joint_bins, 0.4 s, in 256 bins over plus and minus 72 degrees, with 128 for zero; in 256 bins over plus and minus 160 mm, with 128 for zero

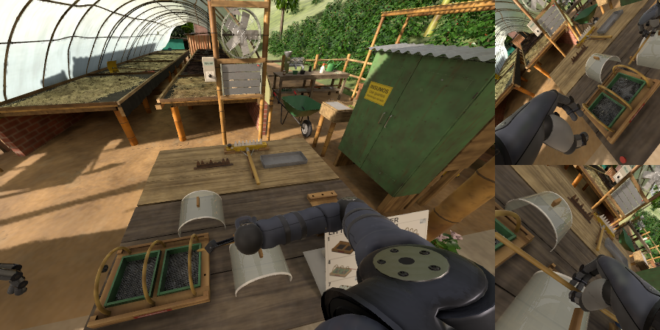R joints 41 45 -76 130 13 -102 87, 405 -181 179, -4 -12 -99, 96 -27 -1, 4, tips 15 37 125, 24 57 125, 6 56 125, -10 42 56, -22 42 51. L joints 9 59 15 126 79 -90 -5, 419 331 378, 0 0 -100, -82 58 0, 29, tips 15 -25 124, 24 -69 125, 6 -69 125, -10 -40 66, -22 -39 60. Torso joints 912. Base. Head -28 38. Camera 126 -41 775, 69 -37 -62, -48 -88 0

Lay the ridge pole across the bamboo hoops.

129 122 128 124 127 126 128 0 128 128 128 128 128 128 128 128 128 128 128 128 128 128 128 128 128 128 128 128 128 128 76 128 128 128 128 128 128 128 128 128 128 128 128 128 128 128 128 128 128 128 128 128
